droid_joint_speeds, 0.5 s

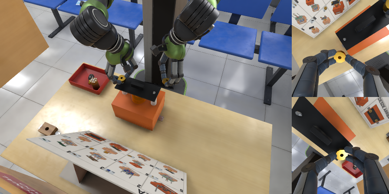R joints -18 15 82 36 -111 74, 500 -29 198, 4 -4 -100, 68 -73 6, 17, tips 0 -16 143, 12 18 145, -12 18 145. L joints -5 -2 106 30 -110 51, 482 132 215, 37 -3 -93, -69 -67 -25, 19, tips 0 19 144, 12 -18 146, -12 -16 146. Torso joints 805. Base. Camera 888 181 693, -54 -17 -82, -28 96 -2

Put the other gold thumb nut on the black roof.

[0.00, 0.00, 0.00, 0.00, 0.00, 0.00, 0.98, 0.000, 0.000, 0.000, 0.000, 0.000, 0.000, 0.000, 0.000, 0.000, -0.04, 0.16, -0.15, 0.10, 0.58, 1.72, 0.97, 0.000, 0.000, 0.000, 0.000, 0.000, 0.000, 0.000, 0.000, 0.000, 0.000, 0.000, 0.000, 0.000]
